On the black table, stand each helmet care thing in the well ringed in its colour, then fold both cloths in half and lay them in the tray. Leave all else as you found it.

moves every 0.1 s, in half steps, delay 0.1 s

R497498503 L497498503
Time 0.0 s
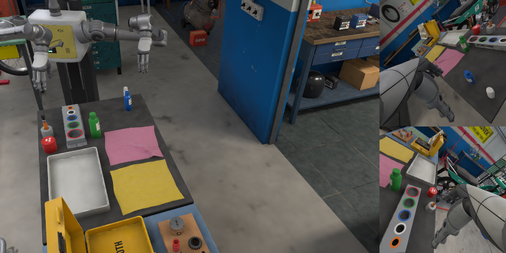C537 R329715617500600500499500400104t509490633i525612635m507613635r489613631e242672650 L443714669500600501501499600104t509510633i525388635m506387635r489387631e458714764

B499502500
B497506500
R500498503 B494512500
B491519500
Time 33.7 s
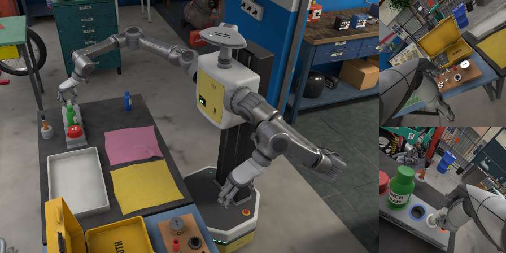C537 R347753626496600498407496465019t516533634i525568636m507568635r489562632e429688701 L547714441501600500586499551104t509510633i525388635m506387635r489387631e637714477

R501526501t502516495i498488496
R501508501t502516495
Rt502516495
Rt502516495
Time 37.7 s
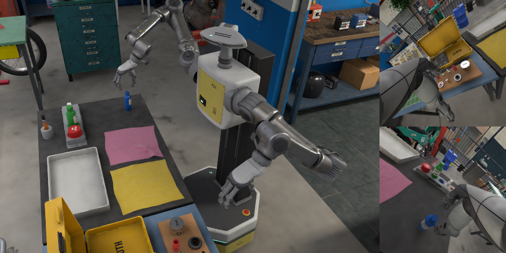C537 R421736649500600500406499465052t513517634i525585636m507585635r489584632e483656731 L547714440501600500586499551104t509510633i525388635m506387635r489387631e636714477

R504520502
R504540502
R501556501
R500560503
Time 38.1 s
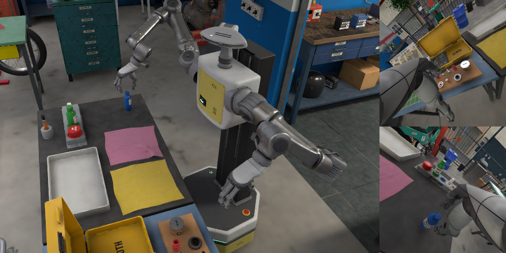C537 R422743649500600500406500465052t513517634i525585636m507585635r489584632e479658730 L547714440501600500586499551104t509510633i525388635m506387635r489387631e637714477

R501556501
R501544501500498500500
R501526501
R501508501
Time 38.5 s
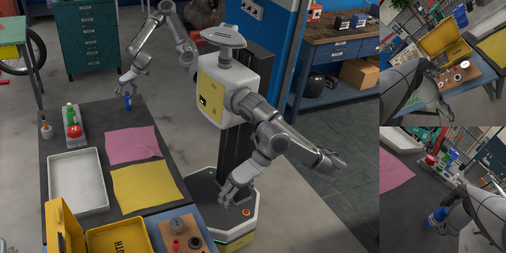C537 R421753649500600500407500464052t513517634i525585636m507585635r489584632e473660729 L547714441501600500586499551104t509510633i525388635m506387635r489387631e637714477

hold
Rt500502500i500497500m500498500r500498500
Rt501506500i500494500m500495500r500494500
Rt501509501i500491500m500491500r500491500
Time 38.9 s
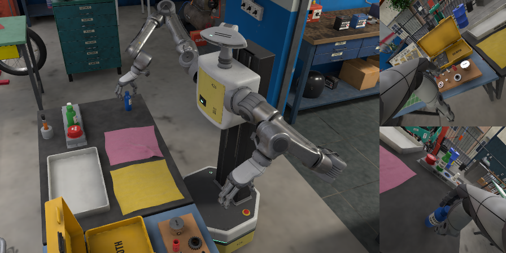C537 R422753649500600500407500464047t513519634i525582636m507583635r489582632e473660729 L547714441501600500586499551104t509510633i525388635m506387635r489387631e637714477

Rt502510501i500490500m500490500r500490500
Rt502510500r500494500
Rt500500499i500498500m500495500r500495500
Rt501508498i500494498m499498499r500496500
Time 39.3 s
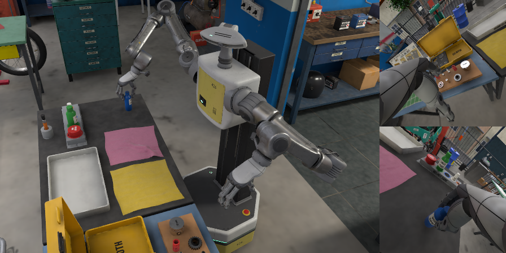C537 R422753649500600500407500464034t514525635i525575636m507575636r489572632e473660729 L547714441501600500586499551104t509510633i525388635m506387635r489387631e637714477

Rt502517496i499490497m499496498
Rt502525493i499487496m500495497
Rt502523494m500495498
Rt502522494i498486496m500494498r500499500
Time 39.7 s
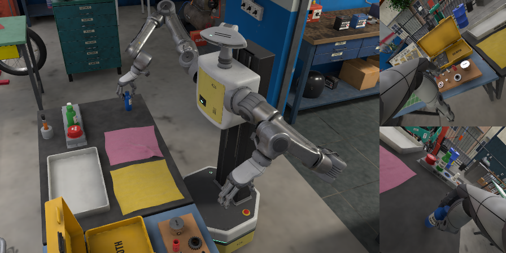C537 R422753649500600500407500464031t515527634i525574636m507574635r489569632e473660729 L547714441501600500586499551104t509510633i525388635m506387635r489387631e637714477

Rt502521494
Rt502521494
R501494501t502522494
R496474498t502521494
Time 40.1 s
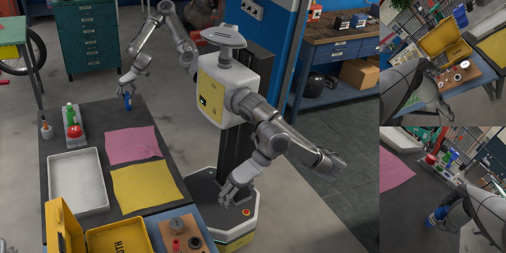C537 R422753649500600500407500464031t515527634i525575636m506574635r489568632e473660729 L547714441501600500586499551104t509510633i525388635m506387635r489387631e637714477

R485452492t501521494i499485496
R455452476t501521494
R423466461t501521494
R404482452t501521494
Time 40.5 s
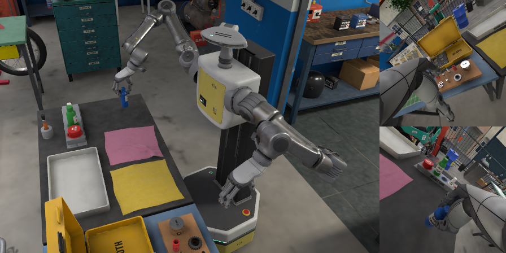C537 R413744644500600500407500464031t515527634i526574636m506574635r489568632e468662728 L548714441500600500586499551104t509510633i525388635m506387635r489387631e637714477

R400490450500502500500t501521494
R401490449t501521494
R401490449t501521494
R401490449t501521494e422538449
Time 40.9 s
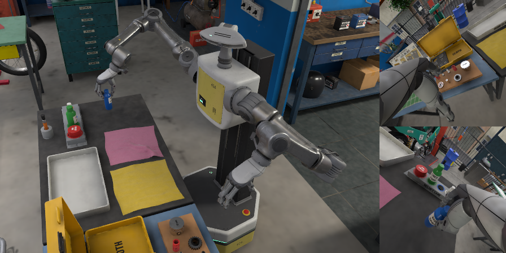C537 R394743635501600500406501465031t515527634i526574636m506574635r489568632e454669722 L547714441501600500586499551104t509510633i525388635m506387635r489387631e637714477

R401492449t501521494e426534440
R401490449t501521494
R402492450t501521494
R402490450t501521494
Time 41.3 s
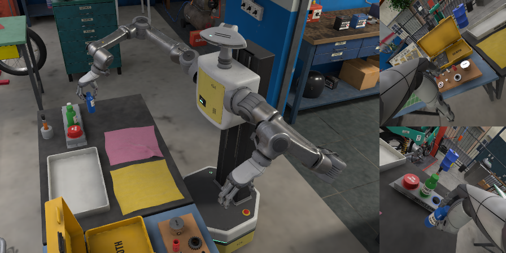C537 R370741623501600500406501465031t515527634i526574636m506574635r489568632e435679708 L547714440501600500586499551104t509510633i525388635m506387635r489387631e637714477

R404490452t501521494
R420492461t501521494
R442494471t501521494
R470496487t501521494
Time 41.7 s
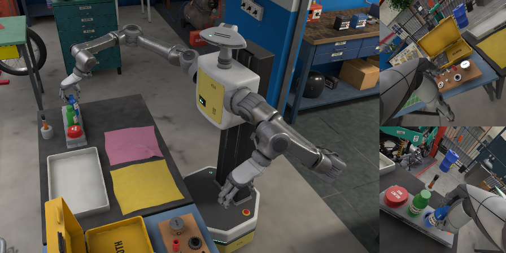C537 R354740614502600500406501465031t515527634i526574636m506574635r489568632e426684695 L547714440501600500586499551104t509510633i525388635m506387635r489387631e637714477

Rt501521494
Rt501521494
R501498501t501521494
R500502500501500501500t501521494
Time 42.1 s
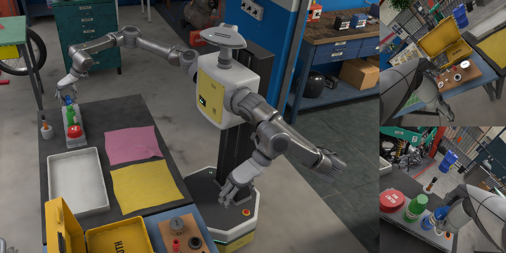C537 R352740613500600500406500465031t515527634i526574636m506574635r489568632e425685694 L547714441501600500586499551104t509510633i525388635m506387635r489387631e637714477

R500514500t501521494
R499528501t501521494
R499534501t501521494
R499534501t501521494
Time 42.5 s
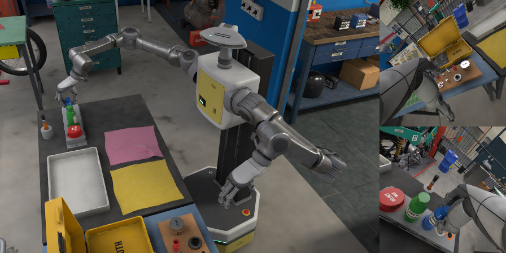C537 R352744613500600501406500465031t515527634i526574636m506574635r489568632e425686694 L547714440501600500586499551104t509510633i525388635m506387635r489387631e637714477

R501536501t501521494
R501538501t501521494
R501526501t501521494
R501508501t501521494
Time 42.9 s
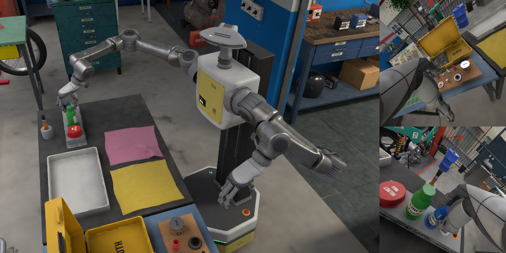C537 R351752613500600500406500465031t515527634i526574636m506574635r489568632e424689693 L547714441501600500586499551104t509510633i525388635m506387635r489387631e637714477

Rt501522494
Rt501521494
Rt500516496i498489497m500496499
Rt500506499i499496499m500499500
Rt500499500i500501500m500501500
Rr500501500
Ri500501500m500501500r500502500
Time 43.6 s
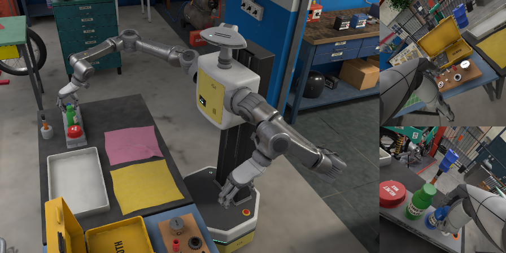C537 R351752613500600500406500465034t514525634i525576636m506575635r489569632e424689693 L547714440501600500586499551104t509510633i525388635m506387635r489387631e637714477

Rt500499500i500501500m500501500r500502500
Rt500498500i500503500m500503500r500504500
Rt499493500i500507500m500507500r500508500
Rm500507500r500510500
Rt499496500m500504500r500510500
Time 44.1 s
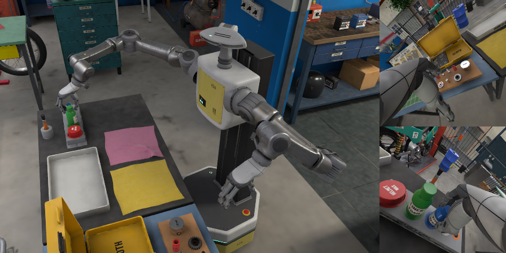C537 R351752613500600501406500465046t513520634i525582636m506582635r489577632e424689693 L547714440501600500586499551104t509510633i525388635m506387635r489387631e637714477

hold
hold
R501494501
R501476501
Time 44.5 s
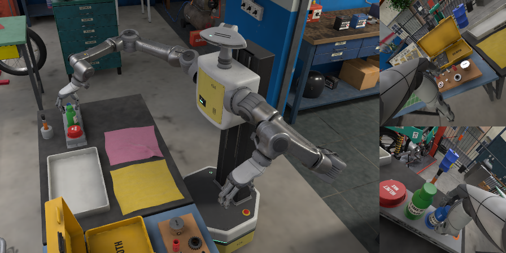C537 R351752613500600501406500465048t513518634i525583636m507583635r489584632e424689693 L547714441501600500586499551104t509510633i525388635m506387635r489387631e637714477

R501452501
R499426496499502501500
R492414488500504500500t501504500i499498500m500499500r500497500
R474430464500512500500t501507500i499495500m500495500r500494500
